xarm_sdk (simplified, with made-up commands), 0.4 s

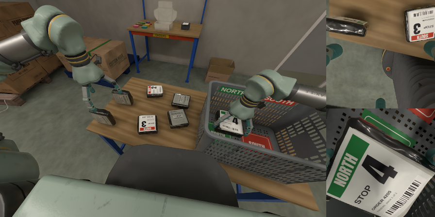R 435 -275 851, 0 0 -100, -98 19 0, 141, tips 0 -78 147, 67 39 146, -69 40 146. L 399 318 989, 0 -1 -100, 55 -84 1, 125, tips 0 75 147, 59 -34 147, -59 -34 147. Base. Camera 102 11 1312, 63 9 -77, 14 -99 0
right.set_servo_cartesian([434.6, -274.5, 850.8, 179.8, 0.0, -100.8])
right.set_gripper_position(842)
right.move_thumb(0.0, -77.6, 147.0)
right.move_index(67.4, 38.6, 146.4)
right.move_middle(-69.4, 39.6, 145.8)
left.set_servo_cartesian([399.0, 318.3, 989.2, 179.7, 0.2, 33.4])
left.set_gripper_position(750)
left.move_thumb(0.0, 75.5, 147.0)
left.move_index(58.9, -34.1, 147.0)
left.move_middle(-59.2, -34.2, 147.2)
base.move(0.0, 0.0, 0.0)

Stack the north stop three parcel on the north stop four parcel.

right.set_servo_cartesian([435.0, -274.6, 780.8, 180.0, 0.1, -100.8])
right.set_gripper_position(754)
right.move_thumb(-1.0, -49.7, 150.8)
right.move_index(21.5, 18.4, 148.4)
right.move_middle(-24.5, 18.6, 149.0)
left.set_servo_cartesian([409.2, 362.6, 958.2, 180.1, 0.2, 53.0])
left.set_gripper_position(629)
left.move_thumb(0.0, 61.3, 147.3)
left.move_index(51.4, -29.0, 146.9)
left.move_middle(-51.4, -29.5, 147.1)
base.move(0.0, -0.2, 0.0)
